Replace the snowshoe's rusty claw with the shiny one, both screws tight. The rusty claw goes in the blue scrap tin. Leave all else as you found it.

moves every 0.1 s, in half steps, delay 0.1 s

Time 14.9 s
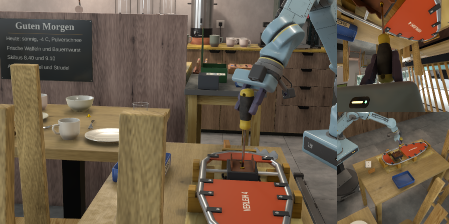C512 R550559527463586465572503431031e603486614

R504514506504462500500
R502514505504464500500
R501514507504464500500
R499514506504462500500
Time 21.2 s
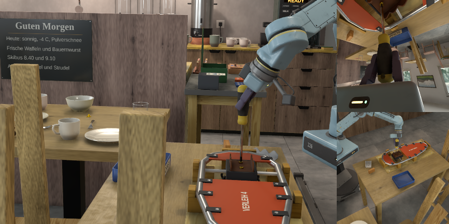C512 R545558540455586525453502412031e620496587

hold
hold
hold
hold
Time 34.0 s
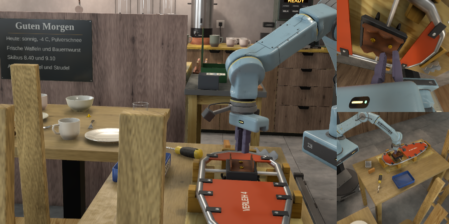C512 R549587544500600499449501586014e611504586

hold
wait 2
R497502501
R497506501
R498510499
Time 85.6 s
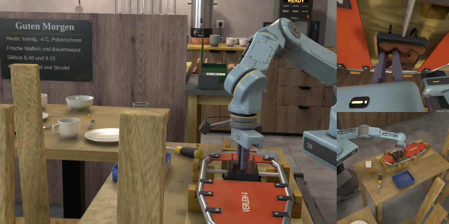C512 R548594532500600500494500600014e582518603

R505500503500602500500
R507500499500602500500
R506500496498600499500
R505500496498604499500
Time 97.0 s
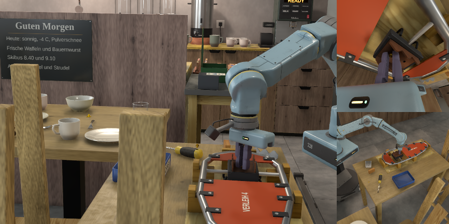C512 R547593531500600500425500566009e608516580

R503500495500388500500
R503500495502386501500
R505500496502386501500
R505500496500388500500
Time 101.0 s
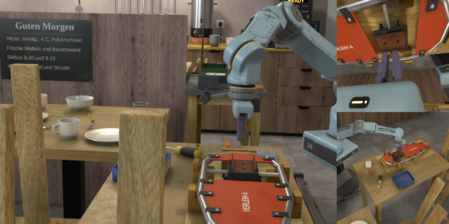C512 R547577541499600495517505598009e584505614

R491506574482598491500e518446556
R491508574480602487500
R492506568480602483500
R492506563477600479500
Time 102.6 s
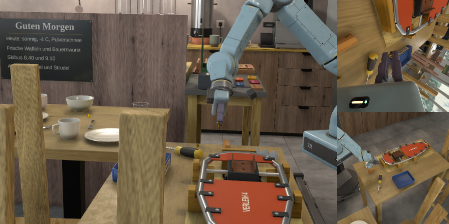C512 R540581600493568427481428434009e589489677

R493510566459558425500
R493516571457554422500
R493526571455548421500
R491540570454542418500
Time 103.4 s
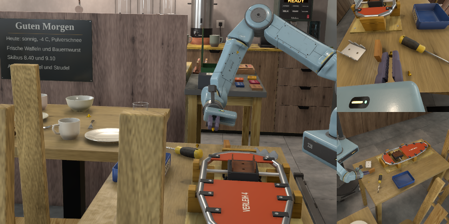C512 R536595628491524403400496508009e579516703

R498552526
R498532517
R500518509
hold
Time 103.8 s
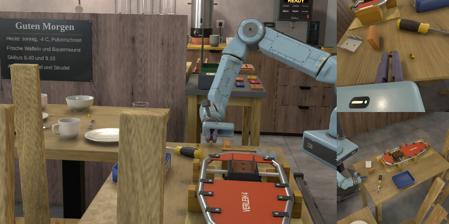C512 R536605633491522403400500510009e577523705

hold
hold
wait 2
R500504500
R500510500
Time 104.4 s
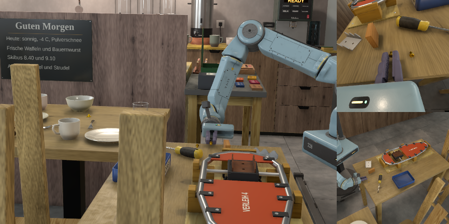C512 R536605633490523403400500510009e577524706

R500512500
R500510500501500498500
R500510500
R500512500
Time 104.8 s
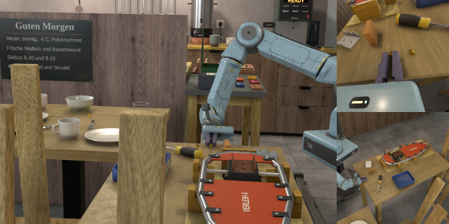C512 R536608633491523403400500510009e576526706

R500512500
R500500500
hold
hold
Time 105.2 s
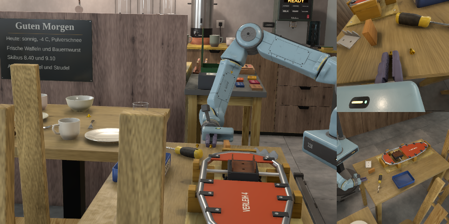C512 R536608633491522403400501510009e576526706

hold
hold
hold
R500500500500500500510
R500500500500500500505
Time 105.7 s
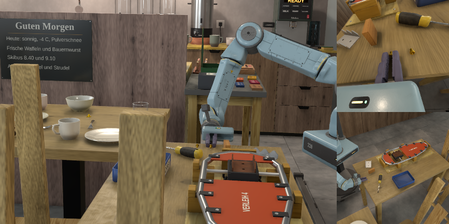C512 R536608633491523403400500510009e576526705

hold
hold
hold
hold
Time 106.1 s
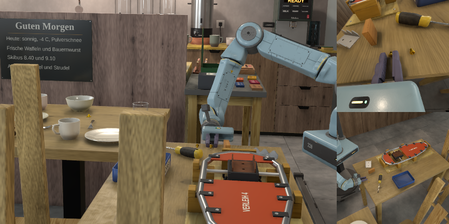C512 R536608633491523403400500510014e576526705

R498500499
R497500501
R497492501
R500478500
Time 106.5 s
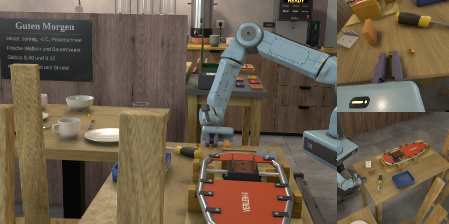C512 R536608633491523403400501510014e576525705

R500472500
R500474500
R500484500
R500492500
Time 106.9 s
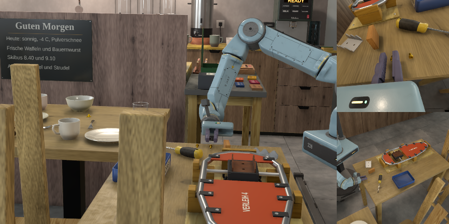C512 R536603633491523403400500510014e578521705

hold
hold
R500486496500500500540
R500468487501500498540
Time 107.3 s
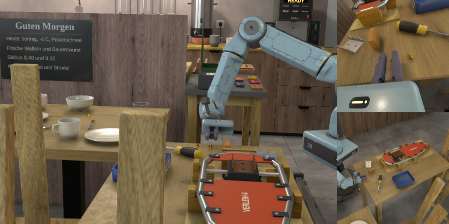C512 R536602633491523403400500510014e578520704

R501440476505498494540
R503416468511496488540
R505398455516494481537
R504396444518494478500
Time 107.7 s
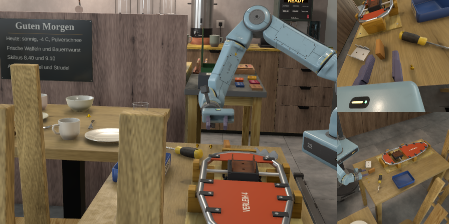C512 R536587627494529405401507508056e583502692

R504418417522494480500
R506452395524494483500
R505478379527494487500
R505496377529496492500
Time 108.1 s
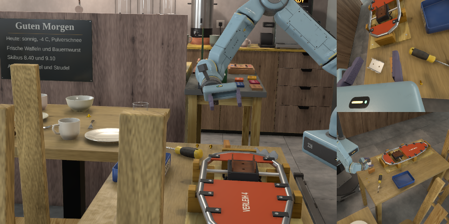C512 R537573611504544410402519505072e588490675

R504504374528496498500e503488401
R504504374526496502500e505494406
R504502374523498507500
R505502372520500513500
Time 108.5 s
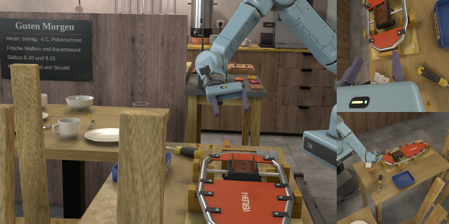C512 R539573584508561421402520506072e589487653

R503500371514500516500
R501502375511500517500
R501504375507500517500
R502508382503500515500
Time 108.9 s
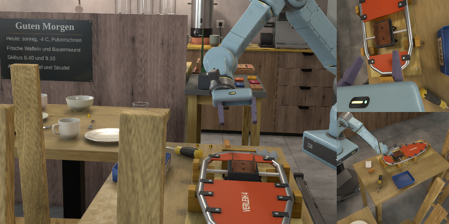C512 R540573552500572430401507507072e592489628

R499524414501500512500
R500540448501500507500
R497538480
R498526495
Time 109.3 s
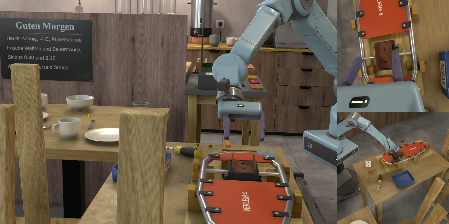C512 R540578536495572431400500507072e591494619

R499514502
hold
hold
hold
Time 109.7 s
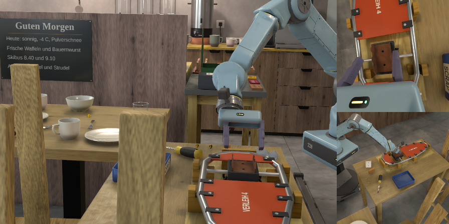C512 R540581535495572431400500507072e589496618

hold
R502514501500502500500
R504530500500504500500
R505542498500504500500
R508544497
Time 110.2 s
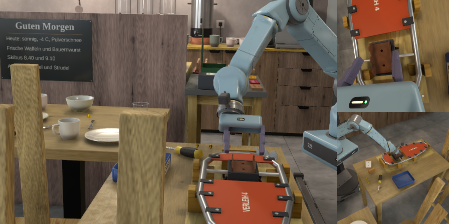C512 R541586535493572431400500509072e588498618

R510534498500502500500
R509520500
hold
hold
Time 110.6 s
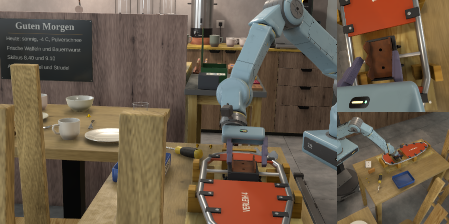C512 R543592535493572431401500511072e585501619

hold
R503500499500500500460
R503500499500500500460
R501500498500500500460
R501500498500500500460
R502500501500500500460
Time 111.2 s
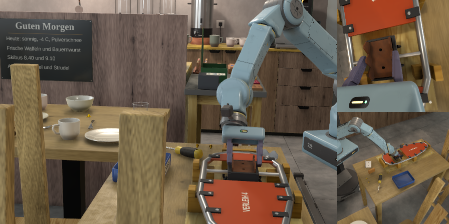C512 R543592535492572431401500511055e585501619

R500500500500500500490
R500500500500500500490
R500500500500500500490
hold
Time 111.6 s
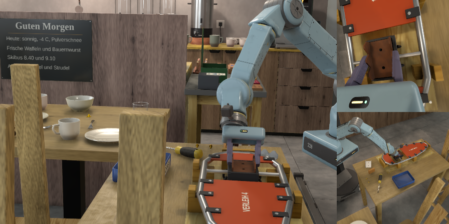C512 R543592535493572431401500511055e585501619

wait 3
R500486500
R497468501499502502500
R487442509500520509500
R470428519502538514500
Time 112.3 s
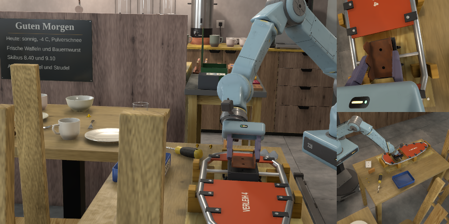C512 R542587535490572431401499513055e586499619

R453448530501548516500
R440484539502550514500
R432500546502550514500e467514544
R427500550500560513500
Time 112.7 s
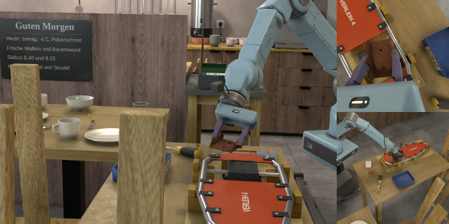C512 R529579544455569444415486551055e588493626

R411502560496578512500
R400508573495590506500
R397510578491592500500
R400514577487588495500e473548468
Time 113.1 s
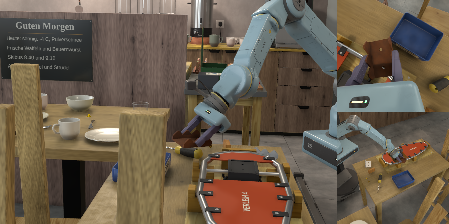C512 R511580556429566475455485588055e587497623

R403522576482578491500
R411530569481564488500
R434538550487544491500
R454544533491528495500
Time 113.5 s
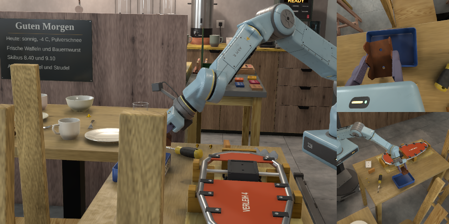C512 R491586572429571507508498600055e579509619

R473532518
R487518509
R496506503500500500500
hold
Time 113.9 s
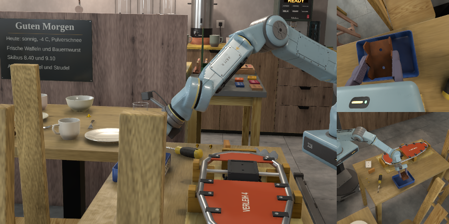C512 R486592575431572511516500599055e574517619

hold
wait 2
R500510500
R500520500500502500500
R501534498
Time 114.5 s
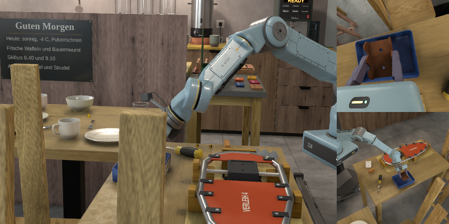C512 R486594575431572511516500599055e574517618

R502540496
R501544498
R500538500
R500530500
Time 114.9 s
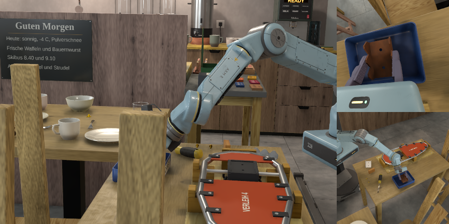C512 R486603575431572512517500599055e573523616

R500518500
hold
R502502501
hold
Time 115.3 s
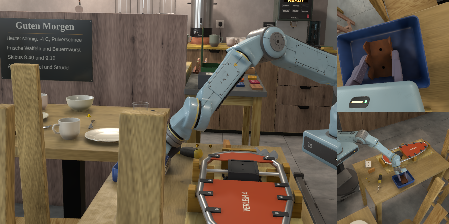C512 R486606575431572512517500599055e572525615

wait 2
R500502500
R500506500
R500508500
R500508500
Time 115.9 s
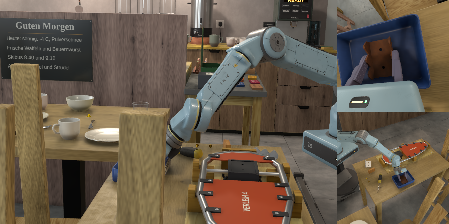C512 R486607575431572512517500599055e572525615

R500506500
R500506500
hold
hold
R500502500499502502517
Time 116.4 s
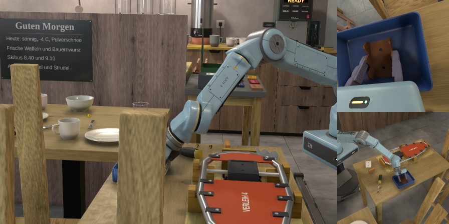C512 R486608575432572512517500599055e572526615

hold
R498502499500500500500
R500500500
hold
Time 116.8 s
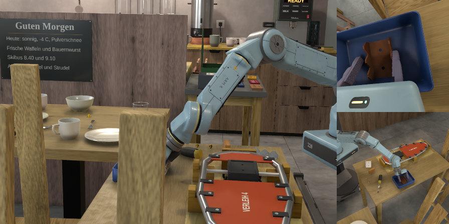C512 R486608575431572512517500598072e572526614

R501498503
R500492504
R500478504
R501460503
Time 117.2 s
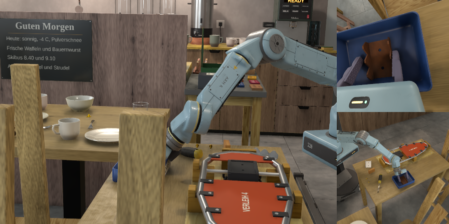C512 R486607575431572512517500598072e572524615

R501442503
R501444503
R500460500
R501482498
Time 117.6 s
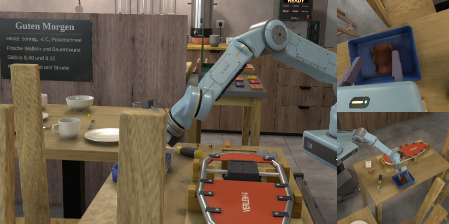C512 R486597576431572512517500598072e574519617

hold
hold
hold
R509492505
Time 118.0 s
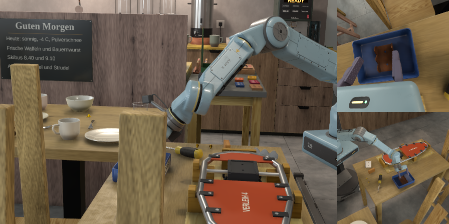C512 R486595576431572512517500598072e574517618

R522480509501498498500
R546462519504494493500
R570452526508490488500e534422540
R593454538512490486500e543414544
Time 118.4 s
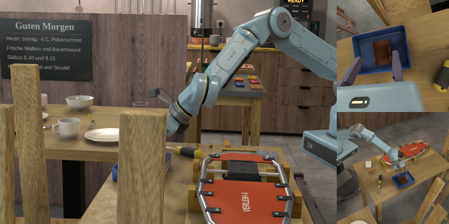C512 R494589579433574511514497599072e577510620

R608470544514492482500
R619486549516498481500
R622498551519504485500
R618504551517510493500
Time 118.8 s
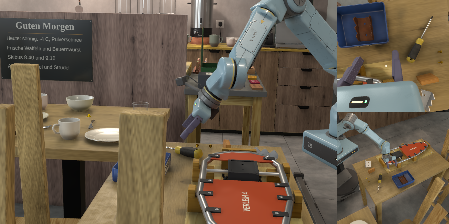C512 R520583590442579519509483598072e591490628

R619504552514518498500e560454492
R618500551508524506500e560460488
R616502550504528513500e561462482
R618504551497530519500e561468477
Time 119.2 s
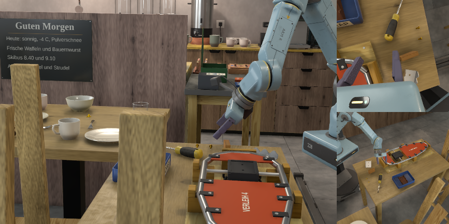C512 R546583601443575533525478594072e605480625

R609508546493530523500e554476478
R571508532494520517500e533488483
R531508514496510507500
R511510505
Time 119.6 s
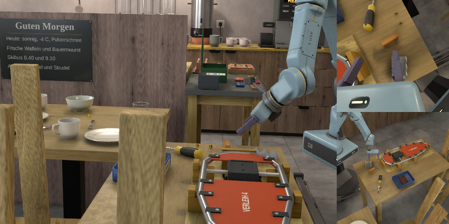C512 R561585608440570538540486590072e612477622

R510508503499504502500
R510506503498502504500
R512508504496502503500
R512508504
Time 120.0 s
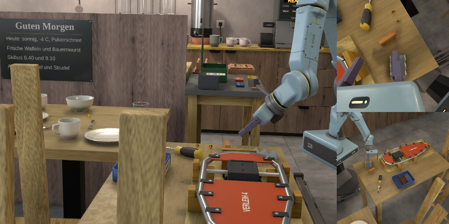C512 R564586609439570538543488590072e613477621

R509506505499502502500
R509506505498504504500
R509506505
R509508505499502502500
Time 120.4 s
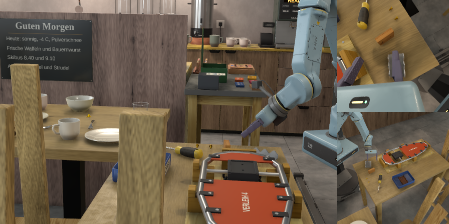C512 R566588610439569539545490589072e613477620

R510508503498502504500
R510506503496502503500
R511506505497502501500e511500488
R511506505499504502500e517502480
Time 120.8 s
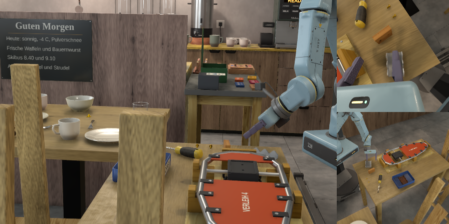C512 R568589612438569538546492588072e614478618

R513512502e529506461
R511514505499502502500e547508443
R510508503498502504500e562508435
R510502503496504503500e570510437
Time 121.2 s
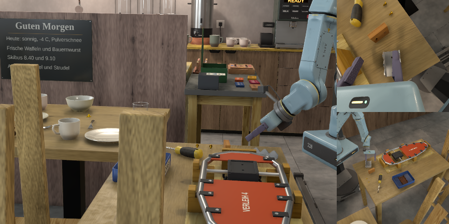C512 R570592612438568539548494587072e623479607

R509510505e568520432
R509514505497502501500e568532424
R508506502498502504500e578536423
R510512507499502502500e586558411
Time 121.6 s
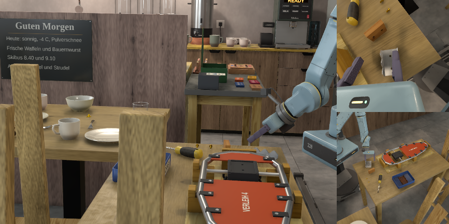C512 R572594613438568539550496587072e634483595

R510522512501504498500e595592393
R507512504499502502500e610614394
R507494495496500507500e609608419
R511494497e571574453
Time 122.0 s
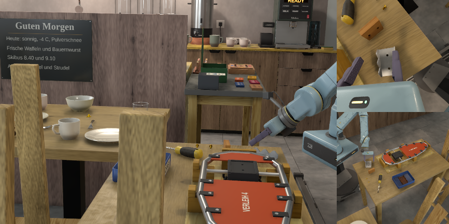C512 R574596614437567539552498586072e661507570

R506504501496502503500e532544476
R505510503496502503500e518534482
R510512503e517532484
R512514504e516530486
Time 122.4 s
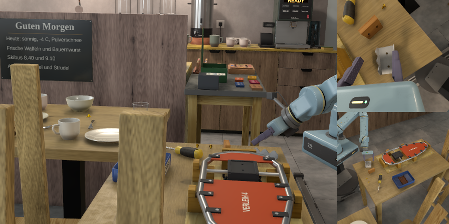C512 R576597614436567539552501585072e667515566

R507510504e509522491
Re501506498
hold
hold
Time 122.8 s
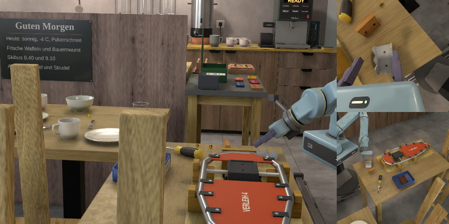C512 R577598615436567539552500585072e669518564

hold
R501514503
R501530503
R498542499
R497542496
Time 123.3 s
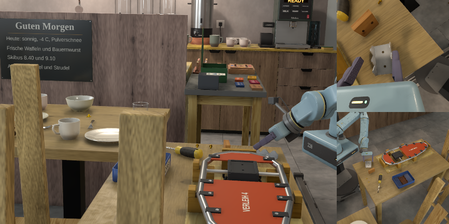C512 R577603615436567539552500585072e670529560

R496532494
R495520493
hold
R499502497
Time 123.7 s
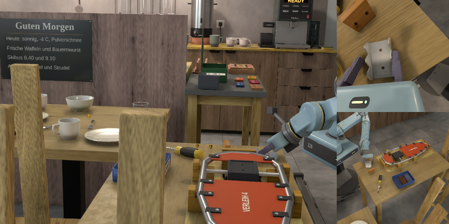C512 R576609614437567539552500585072e669534559

hold
hold
R500500500500500500460
R500500500500500500460
